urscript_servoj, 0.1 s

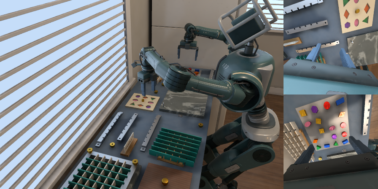R joints 96 84 -81 109 -85 104 -63, 372 -428 156, 0 -1 -100, -100 2 0, 110. L joints 115 34 -106 93 111 -88 28, 479 150 179, 0 0 -100, -45 -89 1, 60. Torso joints 287. Base. Camera 154 1189 799, 28 -81 -51, -95 -32 -1
servoj([1.6689, 1.4650, -1.4068, 1.9021, -1.4816, 1.8167, -1.1069]) # right
rq_move(0) # right
servoj([2.0140, 0.5950, -1.8534, 1.6195, 1.9385, -1.5324, 0.4959]) # left
rq_move(116) # left
set_torso([0.287])
set_base([0.000, 0.000, 0.0000])

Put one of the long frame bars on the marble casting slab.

servoj([1.6699, 1.4642, -1.4060, 1.9008, -1.4808, 1.8190, -1.1070]) # right
servoj([1.9436, 0.6108, -1.8769, 1.4681, 1.8833, -1.5150, 0.0540]) # left
rq_move(172) # left
set_base([0.000, 0.000, 0.0001])
